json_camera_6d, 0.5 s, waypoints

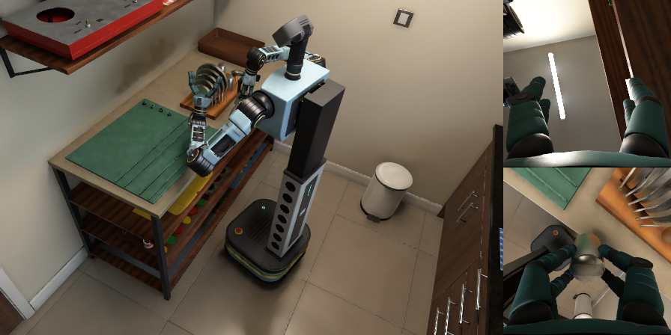R -43 -365 1874, -29 65 70, -17 -76 63, 28, tips 19 -22 131, 19 23 130, -19 22 131, -19 -22 131. L -206 -403 1671, 18 -95 -27, -97 -22 11, 112, tips 19 66 131, 19 -66 131, -19 -66 131, -19 66 131. Base. Camera 2128, 10 -69 -72
{"right": {"position": [-0.043, -0.365, 1.874], "rotation": [-0.942, -0.066, -0.329, -0.167, -0.758, 0.630], "gripper": 0.028, "thumb": [0.019, -0.022, 0.131], "index": [0.019, 0.023, 0.130], "middle": [-0.019, 0.022, 0.131], "ring": [-0.019, -0.022, 0.131]}, "left": {"position": [-0.206, -0.403, 1.671], "rotation": [0.162, -0.242, 0.957, -0.970, -0.218, 0.109], "gripper": 0.112, "thumb": [0.019, 0.066, 0.131], "index": [0.019, -0.066, 0.131], "middle": [-0.019, -0.066, 0.131], "ring": [-0.019, 0.066, 0.131]}, "base": [0.000, 0.000, 0.000]}

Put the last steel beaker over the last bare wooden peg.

{"right": {"position": [-0.059, -0.509, 1.993], "rotation": [-0.972, -0.234, -0.040, 0.143, -0.713, 0.686], "gripper": 0.014, "thumb": [0.018, -0.012, 0.128], "index": [0.018, 0.007, 0.125], "middle": [-0.020, 0.006, 0.125], "ring": [-0.019, -0.007, 0.126]}, "left": {"position": [-0.207, -0.403, 1.671], "rotation": [0.162, -0.242, 0.957, -0.970, -0.218, 0.109], "gripper": 0.112, "thumb": [0.019, 0.066, 0.131], "index": [0.019, -0.066, 0.131], "middle": [-0.019, -0.066, 0.131], "ring": [-0.019, 0.066, 0.131]}, "base": [0.000, 0.000, 0.000]}
